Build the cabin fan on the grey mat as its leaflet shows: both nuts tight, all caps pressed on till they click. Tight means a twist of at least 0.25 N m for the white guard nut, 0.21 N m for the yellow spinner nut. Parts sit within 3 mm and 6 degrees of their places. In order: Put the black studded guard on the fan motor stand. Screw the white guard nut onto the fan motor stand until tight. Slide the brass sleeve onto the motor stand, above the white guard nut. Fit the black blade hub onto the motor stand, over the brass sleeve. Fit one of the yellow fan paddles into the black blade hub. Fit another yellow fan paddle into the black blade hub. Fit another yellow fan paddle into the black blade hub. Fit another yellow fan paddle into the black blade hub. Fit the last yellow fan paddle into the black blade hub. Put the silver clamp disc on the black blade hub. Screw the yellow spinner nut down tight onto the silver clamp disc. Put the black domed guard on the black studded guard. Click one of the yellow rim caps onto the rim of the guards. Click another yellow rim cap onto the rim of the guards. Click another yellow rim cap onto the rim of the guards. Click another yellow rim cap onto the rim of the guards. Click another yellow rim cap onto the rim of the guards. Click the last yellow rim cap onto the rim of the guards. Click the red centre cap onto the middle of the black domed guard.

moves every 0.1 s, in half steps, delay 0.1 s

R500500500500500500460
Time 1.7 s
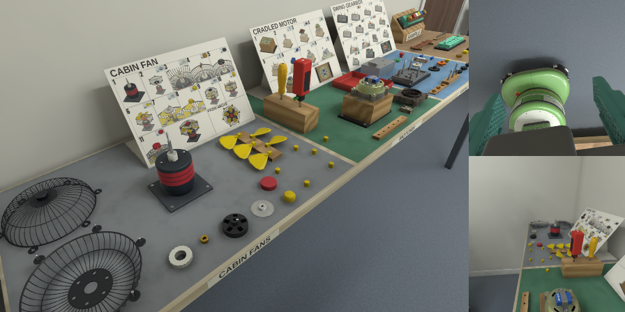C537 R619563380500600500570500571094e700518369

R492504495500498500460e498488504
R481510488498496502460e493476509
R462522476496492504500e478486524
R439538462495488506460
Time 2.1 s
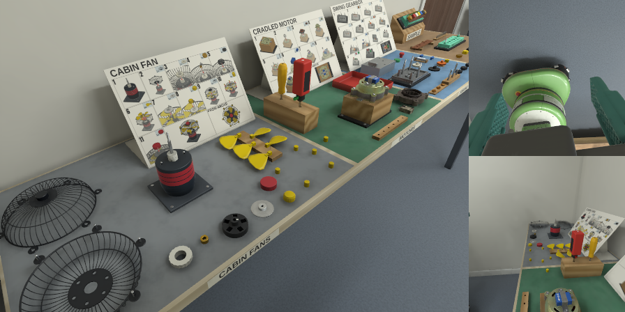C537 R615566378499600498568502573080e698515371

R420548450493484505460
R409554443491482507463
R405556441491480507500
R405558441491480507500
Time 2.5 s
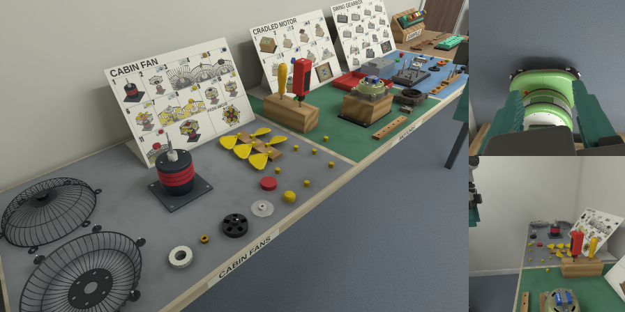C537 R597577367495600493558509581044e681524384

R405558441491480507500
R407556441491480507500
R405556441489480507500e393560530
R405556439489480507500e392564520
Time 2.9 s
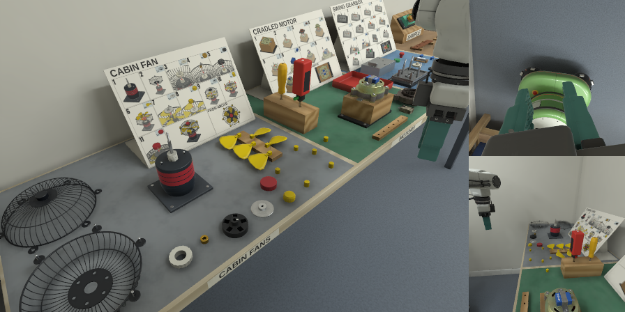C537 R577589354493599485545517588034e659535393

R407558439489480505500e391564510
R407556441491480505500
R411554443491480505500
R417550448491482505500
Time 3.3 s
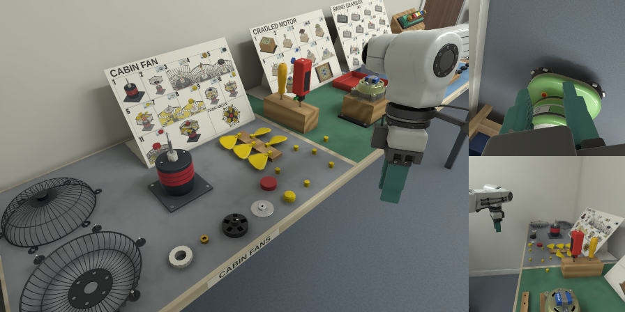C537 R558601342493597477532524592034e635546394

R434540458492486503500
R456526472494492503500
R477512486498496502500
hold
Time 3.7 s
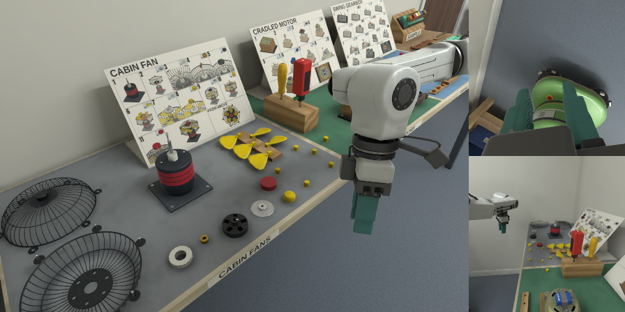C537 R548608335493596472524529593034e624551392

R498500500
hold
hold
hold
B502503499
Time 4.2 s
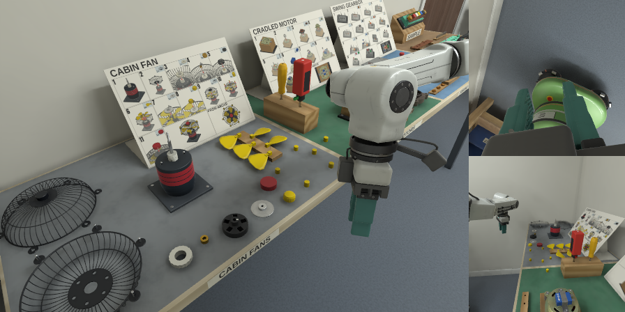C537 R548608335493596472524529593034e624551392

B506507499
B511512498
B515516497
B518520496
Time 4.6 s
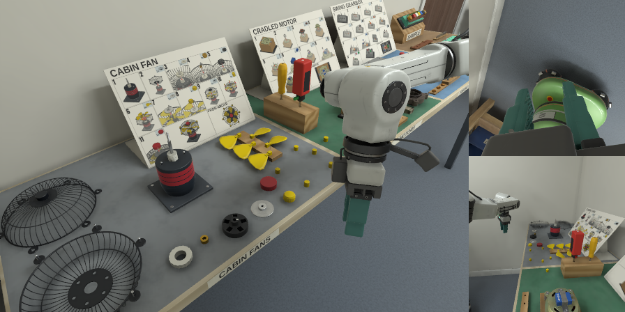C537 R543608335493596472525529593034e618551392

B522524495
B526529495
B529533494
B531535493
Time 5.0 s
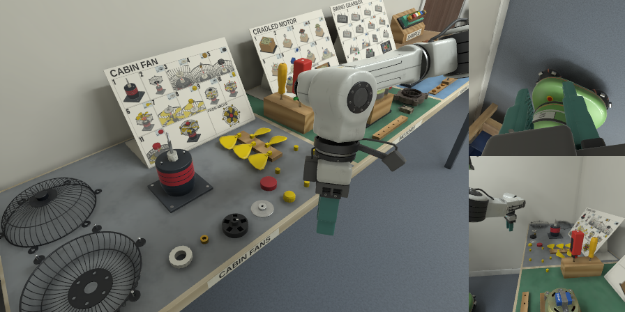C537 R529608336492596472526529592034e604551392

B534537493
B536540493
B538543493
B539544492
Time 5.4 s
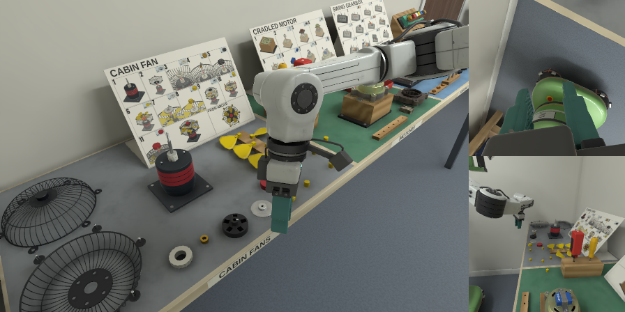C537 R508608339492596473528529592034e584551393

B540544492
B540544492
B540544492
B539543492
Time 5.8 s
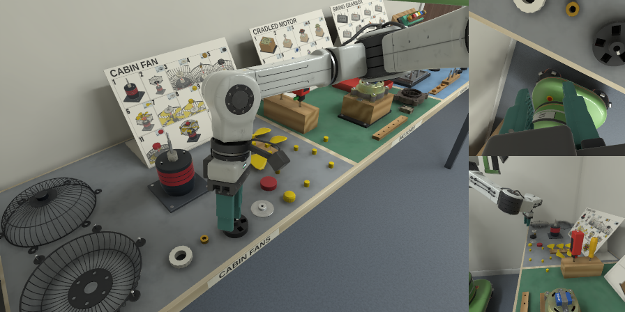C537 R485608342491596473530529591034e561551394

B538542492
B536540492
B534538493
B532535494
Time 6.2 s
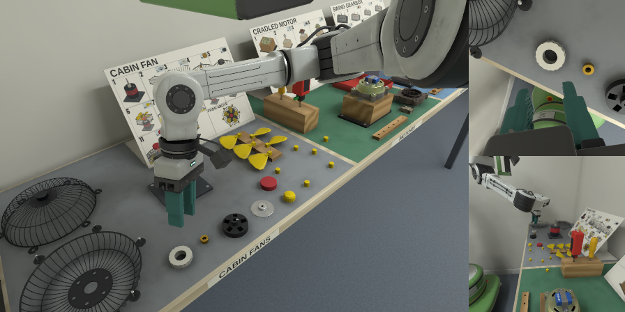C537 R463608346490596473532529590034e541551396

B529532494
B525529495
B522525496
B519520496
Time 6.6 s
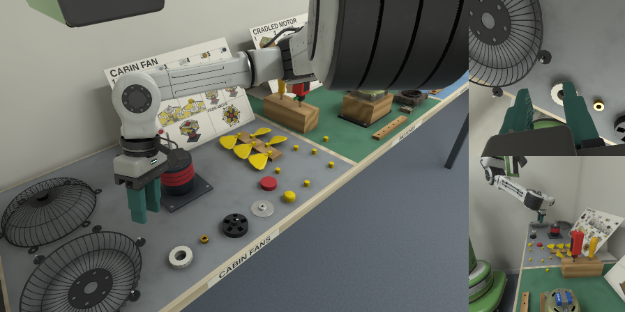C537 R446608348490596473534529590034e526551397

B514516497
B510512498
B506507499
hold
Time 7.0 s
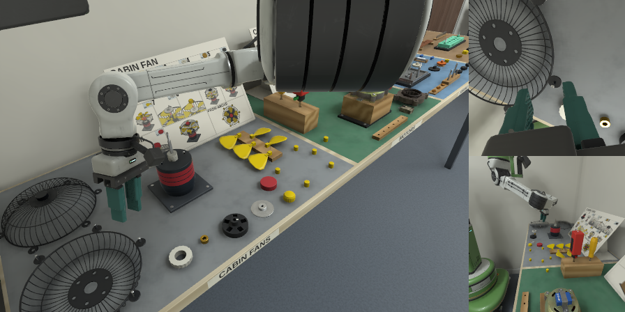C537 R439608350490596473535529589034e520551398

hold
hold
hold
hold
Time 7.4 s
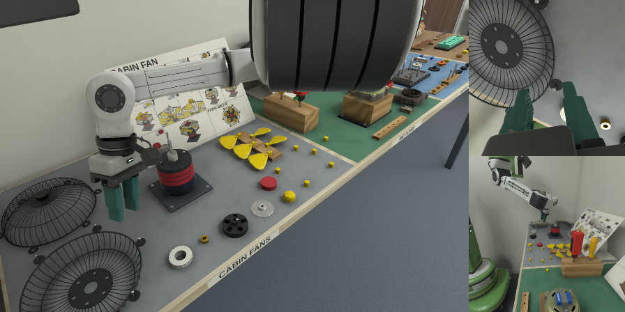C537 R438608350490596473535529589034e520551398

R492508503
R479520508
R467538511
R460550514
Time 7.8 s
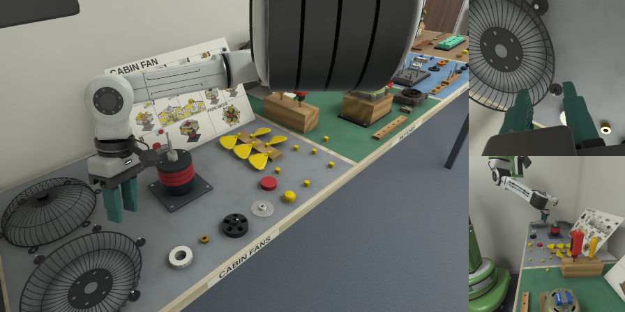C537 R435610351490596473535529589034e517553397

R471548509
R487538505
R500520502
hold
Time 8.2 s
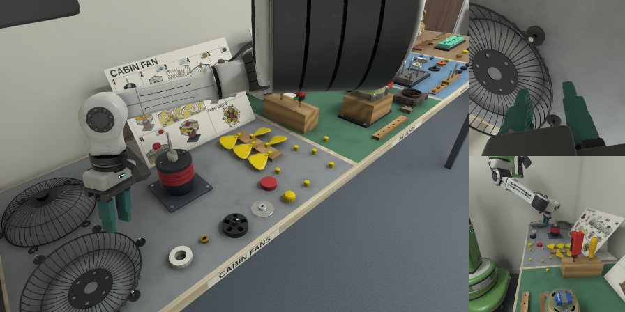C537 R431620353490596473535529589034e514556396

hold
hold
R498514496
R497528492
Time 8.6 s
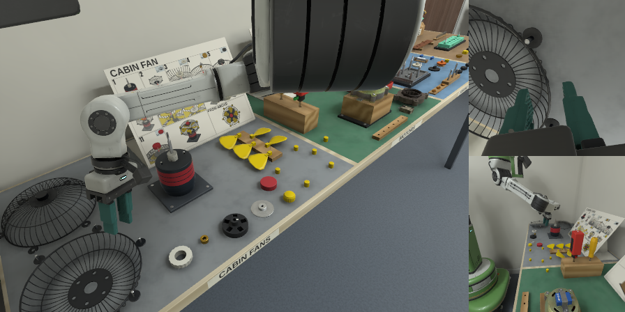C537 R431621352490596473535529589034e514557395

R495534487e497524488
R497530490500500502466
R499520494
R498508498500500500500
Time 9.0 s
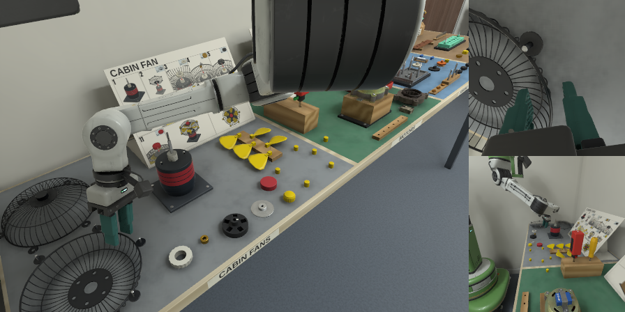C537 R430627350489596473534529589034e514561393

hold
R500500500
hold
hold
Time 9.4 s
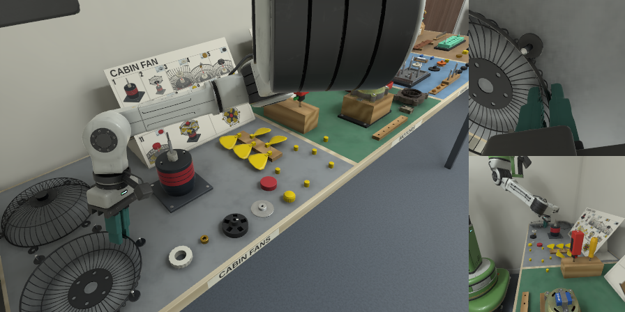C537 R430627350489596473534529589002e513561393

hold
hold
hold
R500484500
R500470500
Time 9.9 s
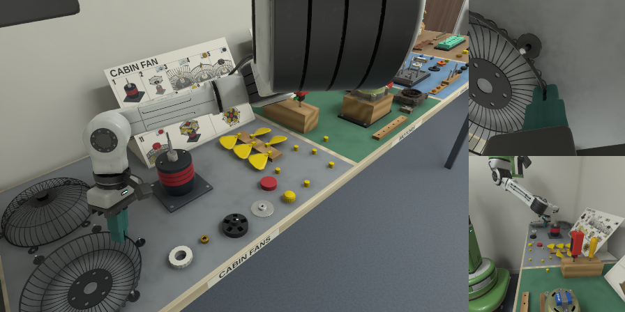C537 R430627350490596473535528589002e513560393

R500462500
R500464498
R500476500
R500490498
